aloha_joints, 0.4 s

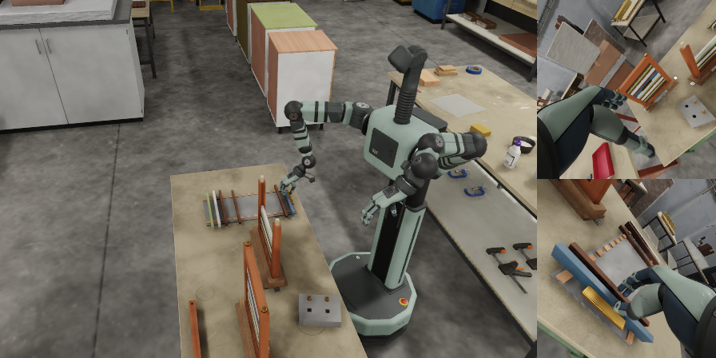R joints 98 36 -13 120 -36 58 -40, 343 -360 62, 4 -1 -100, 94 -33 4, 16, tips 13 25 104, 20 54 105, 5 54 105, -8 34 56. L joints 158 39 29 66 56 -48 -78, 540 381 576, 0 0 -100, -95 33 1, 81, tips 13 10 103, 18 -89 104, 3 -89 105, -11 -90 102. Torso joints 809. Base. Camera 1321 995 1422, -43 -67 -61, -85 53 2
[2.753, 0.675, 0.501, 1.158, 0.975, -0.839, -1.353, 1.00, 0.013, 0.010, 0.103, 0.018, -0.089, 0.104, 0.003, -0.089, 0.105, -0.011, -0.090, 0.102, 1.710, 0.634, -0.235, 2.098, -0.636, 1.004, -0.705, 0.20, 0.013, 0.025, 0.104, 0.020, 0.054, 0.105, 0.005, 0.054, 0.105, -0.008, 0.034, 0.056, 0.809, 0.000, 0.000, 0.000]

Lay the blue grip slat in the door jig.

[2.753, 0.676, 0.501, 1.159, 0.975, -0.839, -1.353, 1.00, 0.013, 0.010, 0.103, 0.018, -0.089, 0.104, 0.003, -0.089, 0.105, -0.011, -0.090, 0.102, 1.637, 0.630, -0.178, 2.032, -0.582, 1.010, -0.657, 0.21, 0.012, 0.025, 0.104, 0.020, 0.054, 0.105, 0.005, 0.054, 0.105, -0.009, 0.034, 0.055, 0.809, 0.000, 0.000, 0.000]
